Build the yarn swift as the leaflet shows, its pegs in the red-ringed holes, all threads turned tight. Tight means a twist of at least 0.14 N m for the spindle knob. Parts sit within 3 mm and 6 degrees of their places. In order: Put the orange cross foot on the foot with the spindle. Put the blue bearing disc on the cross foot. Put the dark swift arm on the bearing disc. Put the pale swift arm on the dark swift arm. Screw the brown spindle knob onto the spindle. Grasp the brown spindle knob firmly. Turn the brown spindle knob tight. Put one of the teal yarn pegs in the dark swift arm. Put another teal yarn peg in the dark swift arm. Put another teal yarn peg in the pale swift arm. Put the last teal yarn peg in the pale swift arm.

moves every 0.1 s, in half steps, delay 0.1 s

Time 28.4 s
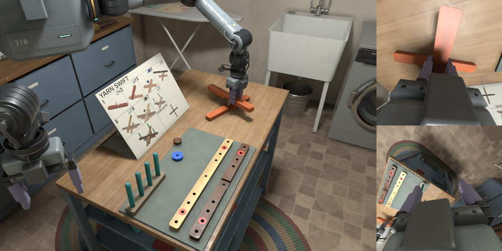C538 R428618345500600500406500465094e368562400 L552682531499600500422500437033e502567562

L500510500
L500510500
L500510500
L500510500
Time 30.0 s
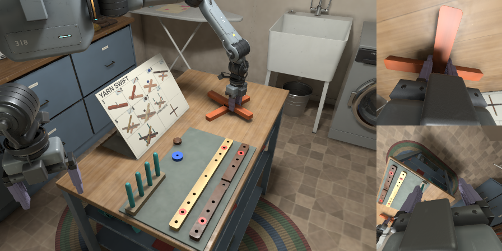C538 R428617345500600500406500465094e368562400 L551692531499600500422499437033e508565554

L500510502e509498487
L502510500500500498500
L500510500
L500510500
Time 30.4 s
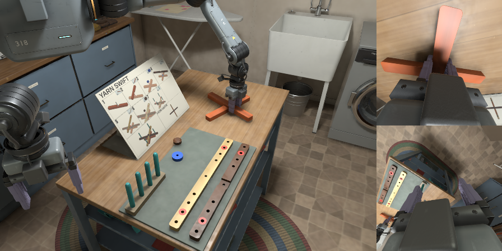C538 R428618345500600500406500465094e368562400 L551694531500600500422500437033e510565551

L500510500
L500506500
hold
hold
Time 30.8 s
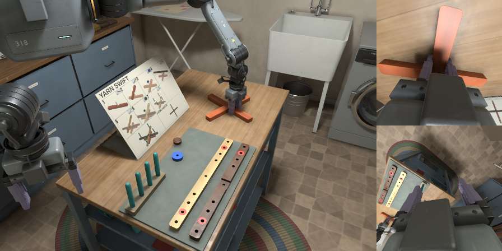C538 R428618345500600500406500465094e368562400 L551696531500600500422500437033e510565549

L500502500500500500514
hold
hold
hold
hold
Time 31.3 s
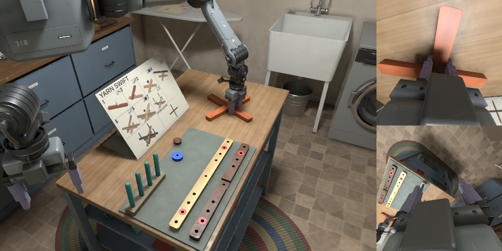C538 R428618345500600500406500465094e368562400 L551696531500600500422500437038e510565549

hold
hold
hold
L500478500e495484512
L496456496500500500515e486476529
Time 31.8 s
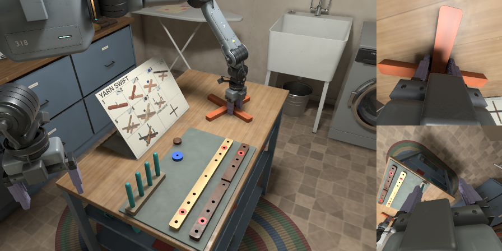C538 R428618345500600500406500465094e368562400 L551696531500600500422500437047e511565549

L481446479e479476539
L461446453500502500500
L446460434500506500500
L439476426500508502500
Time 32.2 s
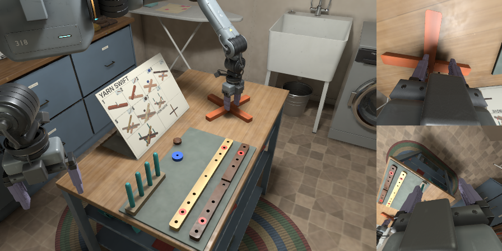C538 R428618345500600500406500465094e368562400 L545684524501600500421500438060e507560557

L433488420500508502500
L431494419500510500500
L431496419500510500500
L431498417500508502500
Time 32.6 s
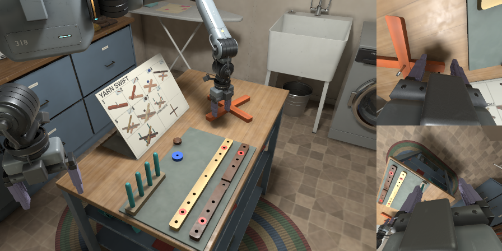C538 R428618345500600500406500465094e368562400 L530682507500600500417500444062e507560556

L433500418500508502500
L433502420500508500500
L431500419500508500500
L431500419500510500500
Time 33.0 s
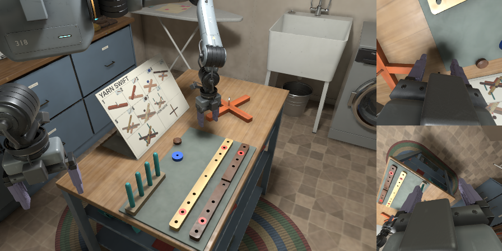C538 R428618345500600500406500465094e368562400 L515682489500600500414500449062e512562546

L433502420500510500500
L431502419500508502500
L433504418500508502500e518520409
L433506420500508500500e512520403
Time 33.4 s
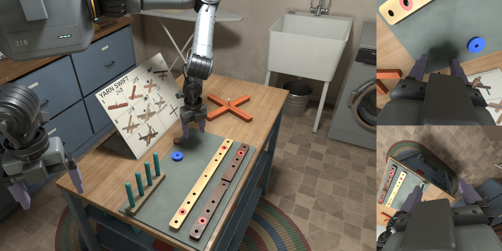C538 R428618345500600500406500465094e368562400 L500682471500600500411500455062e517567530

L439510424498506500500e504520404
L442516436500504500500e500518410
L461520453
L478520471500502500500
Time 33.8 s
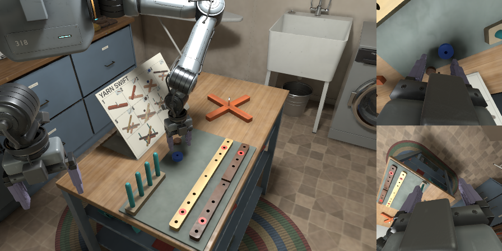C538 R428618345500600500406500465094e368562400 L486685455500600500409500459062e518571509

L491514487
hold
hold
hold
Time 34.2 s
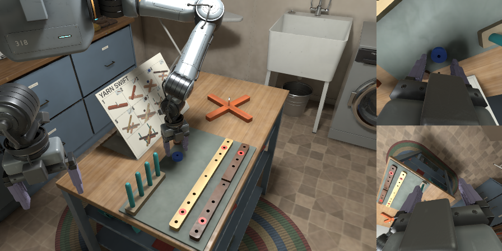C538 R428618345500600500406500465094e368562400 L484687453500600500409500460062e517573503

hold
L502516498
L504532496
L502534498
L502526498
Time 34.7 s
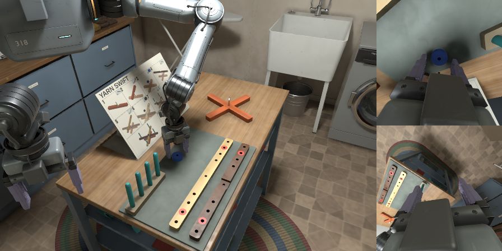C538 R428618345500600500406500465094e368562400 L485691453500600500409500460062e517575501

L500516500
hold
L500500500
L500498500500500500460
